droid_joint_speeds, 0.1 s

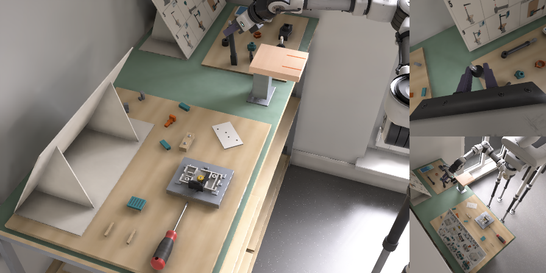R joints 89 107 -88 102 -99 50 38, 792 -340 1004, 69 -19 -70, -26 -97 0, 25. Torso joints 573. Base. Camera 403 960 1841, 25 -67 -70, -94 -34 0

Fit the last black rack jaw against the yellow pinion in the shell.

[0.04, -0.01, 0.01, -0.02, 0.03, -0.01, -0.07, 0.81, 0.000, 0.000, 0.000, 0.00]
